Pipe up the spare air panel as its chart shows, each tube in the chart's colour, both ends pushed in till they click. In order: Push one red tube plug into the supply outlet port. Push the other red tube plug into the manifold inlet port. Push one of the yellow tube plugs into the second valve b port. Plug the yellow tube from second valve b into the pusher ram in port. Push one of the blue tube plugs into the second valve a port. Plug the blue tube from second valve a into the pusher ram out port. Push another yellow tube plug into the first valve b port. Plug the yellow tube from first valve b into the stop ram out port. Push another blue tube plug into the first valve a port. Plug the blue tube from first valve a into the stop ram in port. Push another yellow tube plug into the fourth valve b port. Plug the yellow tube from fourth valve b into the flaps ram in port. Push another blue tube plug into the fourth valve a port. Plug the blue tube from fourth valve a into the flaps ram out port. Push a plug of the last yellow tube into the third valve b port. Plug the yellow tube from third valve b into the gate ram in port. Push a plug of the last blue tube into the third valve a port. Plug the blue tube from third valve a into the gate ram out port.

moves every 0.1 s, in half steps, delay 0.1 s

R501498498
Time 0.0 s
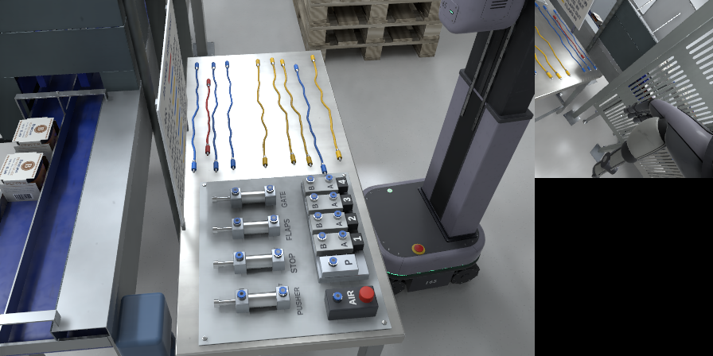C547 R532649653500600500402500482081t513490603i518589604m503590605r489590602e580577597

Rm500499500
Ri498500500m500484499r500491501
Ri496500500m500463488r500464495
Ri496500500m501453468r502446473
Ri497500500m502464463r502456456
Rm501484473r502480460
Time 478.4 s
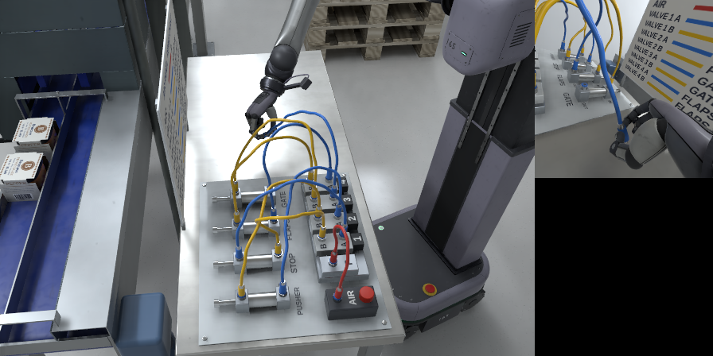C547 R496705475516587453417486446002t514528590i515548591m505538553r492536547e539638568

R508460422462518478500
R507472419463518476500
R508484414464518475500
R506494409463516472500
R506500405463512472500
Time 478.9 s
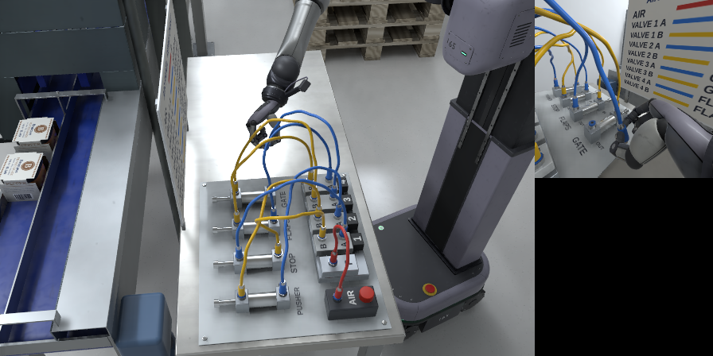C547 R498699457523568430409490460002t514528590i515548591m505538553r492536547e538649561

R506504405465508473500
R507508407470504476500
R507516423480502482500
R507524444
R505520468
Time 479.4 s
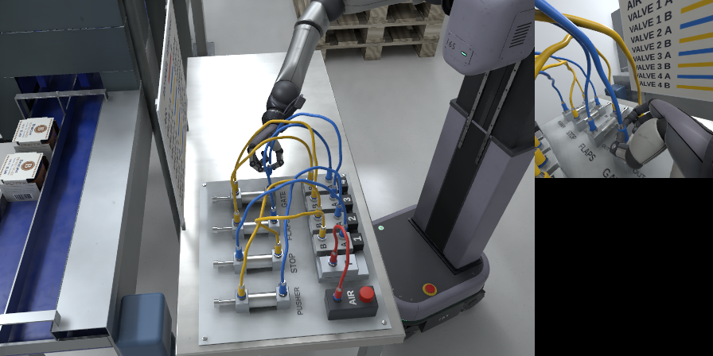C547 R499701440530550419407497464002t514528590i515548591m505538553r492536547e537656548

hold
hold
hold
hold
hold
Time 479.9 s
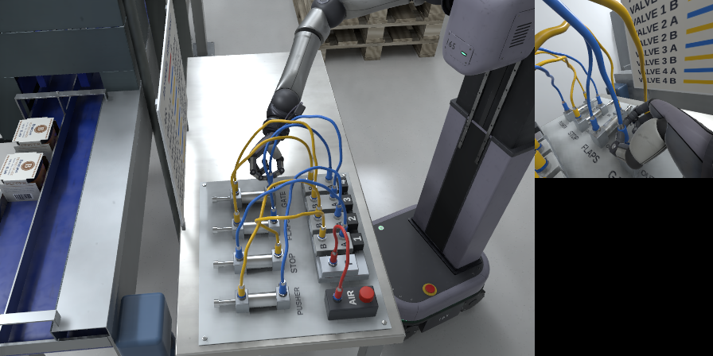C547 R499703439530550418407498464002t514528590i515548591m505538553r492536547e538657546

hold
hold
R503500499
hold
hold
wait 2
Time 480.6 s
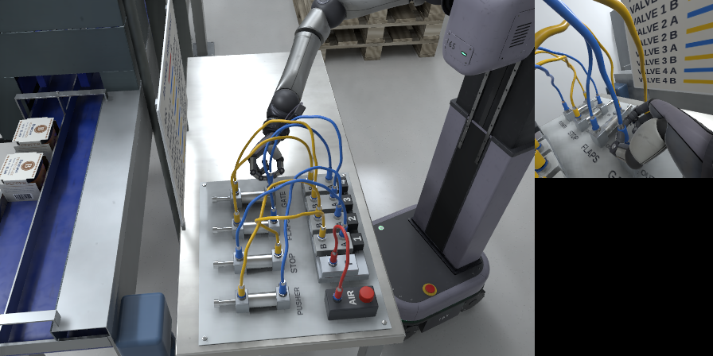C547 R499703439530550419407498464002t514528590i515548591m505538553r492536547e538657546

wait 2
R501506498495500501500
R501512498491500499500
R501516498491500499500
R503514499
R503512499
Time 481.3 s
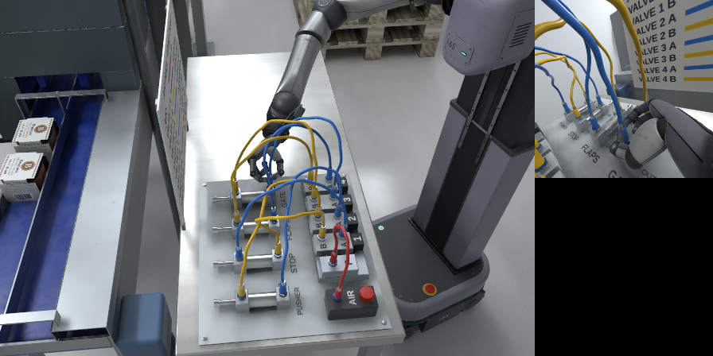C547 R499705438530546417407496464002t514528590i515548591m505538553r492536547e538660545

R503512499t504513494r500501499
R503516499
R503520499
hold
R504514500
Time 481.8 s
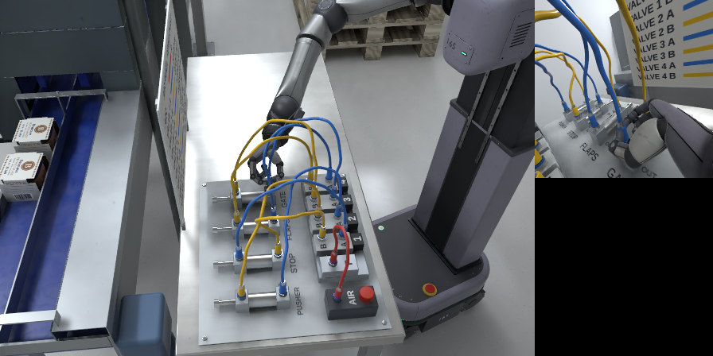C547 R499707438530546416407496465002t517528589i515548591m505538553r492536546e539661544

hold
Rt501512495
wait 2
R503506499500500500500t500506498i501493496
R503502499t501500500i500499500
R501500498499500502500t500498500i500501500
R502500497502500501500t500497500i500502500
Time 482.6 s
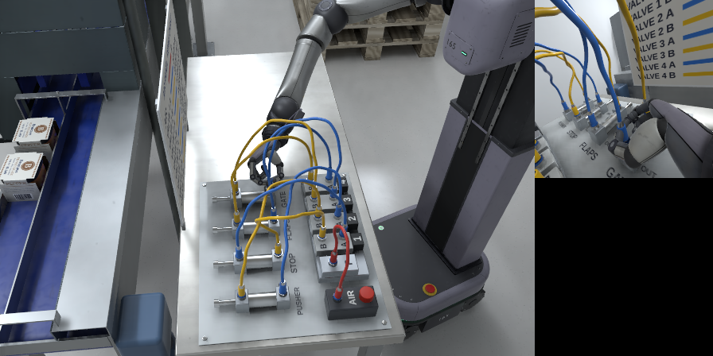C547 R499707439530545416407495464003t517527590i515549592m505538553r492537546e539661545

R504492498506500501500t500497500i500503500
R505482499510500499500
R505474499514500499500t499499500i499504500m500500501r500500501
R504474500515502497500t498500501m500499504r500499504e492478509
R504480500513502498500m500500505r500498506e496486507
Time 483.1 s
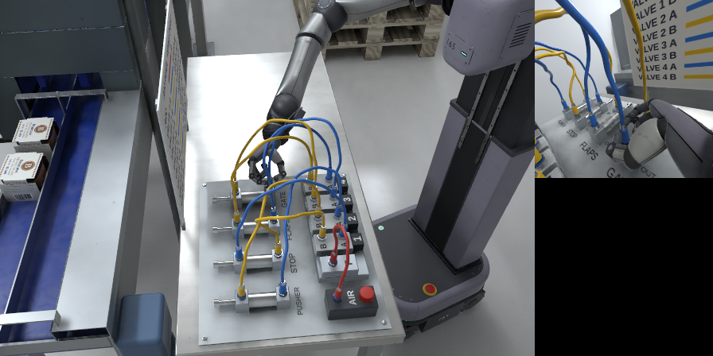C547 R499705438530550419407497464008t517524589i515553592m505538553r492536547e538658545

Rm500500505r500498506e498494503
Rt499500500m500500505r500499505
Rm500499504r500499503
Rm500499503
Rm500500502r500500501
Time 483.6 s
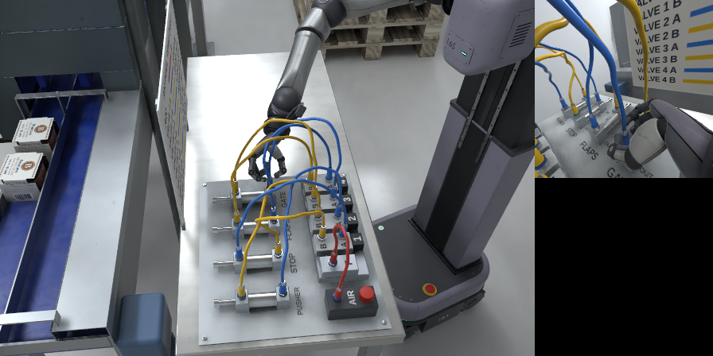C547 R499704439529553421406500465009t515524590i515554592m505537561r492534555e538657546

hold
hold
R501498503500498500500t500505500i501495500
R500498507
R499498509i501495500
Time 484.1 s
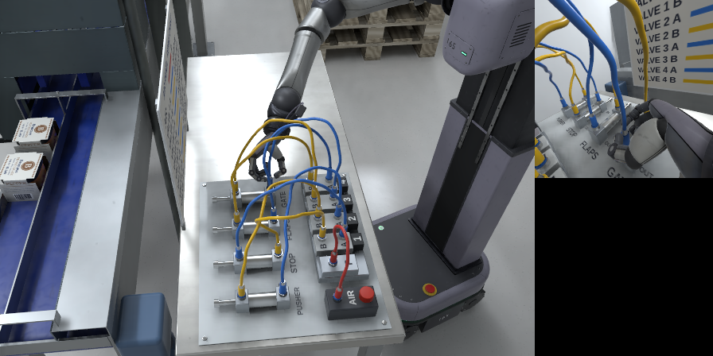C547 R499703439530553421407499464004t515527590i515551592m505537562r492534555e537656546

Ri501495500
Ri500495500
Rt500502500i500499500
Rt500499500i500498499
R501500498t500504498i501494497m500500499r500500499
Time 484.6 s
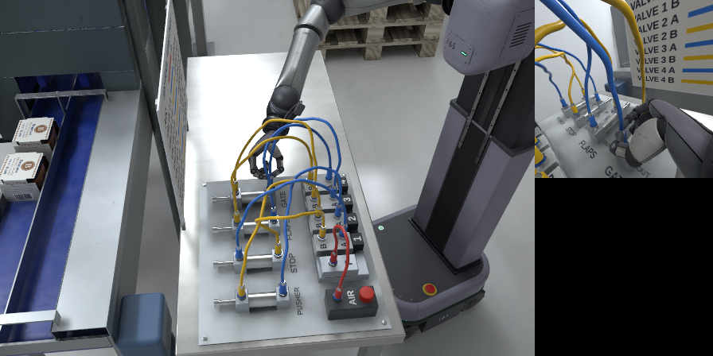C547 R499703440530553421407500464001t515529591i516548592m505537562r492534555e537655547

R501500494t501507496i502491495m500500497r500500497
R502500489t501509496i502490495
R503504490t501509496m500500497
R503508495m500500497r500500498
R502512497r500500498
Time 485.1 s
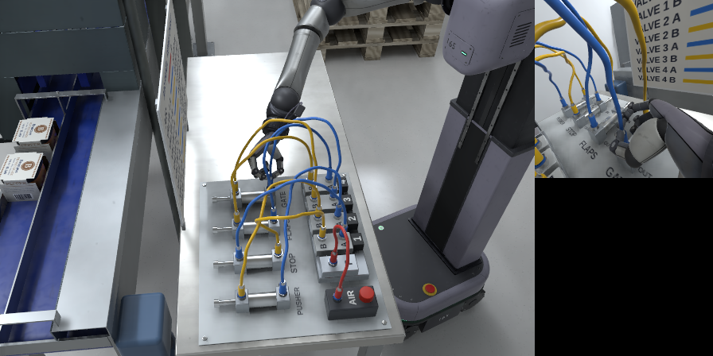C547 R499704439530553421407500464000t516529590i520544591m505537558r492534552e537655545

R501516498m500500497r500500498
R500522500r500500498
R500526500
R499530502m500500498r500500498
R499532502
